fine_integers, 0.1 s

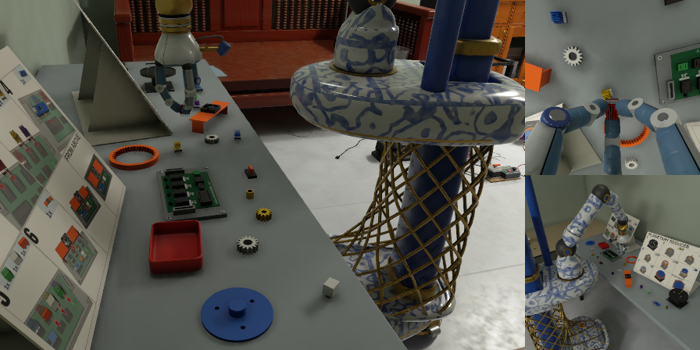R 458 181 112, -4 -1 -100, 46 89 -3, 9, tips 0 -14 147, 11 6 147, -10 5 147. Base. Camera 290 1082 427, 0 -89 -46, -100 -1 3
45775,18076,11174,-7387,-30194,314,942,0,-1446,14695,1095,620,14685,-971,534,14653,0,0,0

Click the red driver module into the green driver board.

44955,23498,9948,-6595,-30381,329,0,0,-825,14429,272,-39,14185,-230,163,14245,-4,3,0
